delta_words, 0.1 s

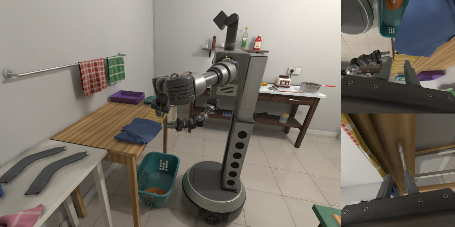R -3 668 1207, -96 -6 -26, -7 100 1, 30. L -57 456 961, -9 84 53, -95 -24 22, 30. Base. Camera 714, 1 42 91, 100 -2 0

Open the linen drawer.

R left 12 down 12 away 2 tipaway 1 tipleft 4 L right 2 near 5 tipleft 1 B500500500
